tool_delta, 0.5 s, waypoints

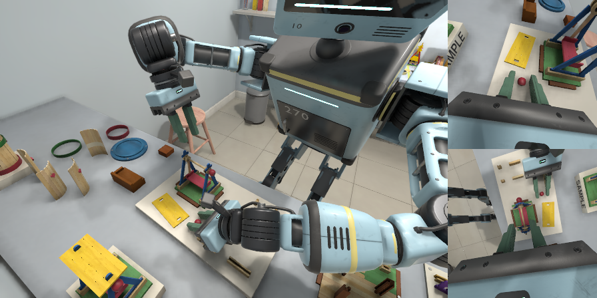R -81 310 429, 28 94 -21, -59 0 -81, 30. L -58 493 302, -64 62 45, 59 2 81, 30. Base. Camera 1326, 1 64 77, 100 -2 0

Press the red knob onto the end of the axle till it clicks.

R502505509 L499501497500499500500 B500500500
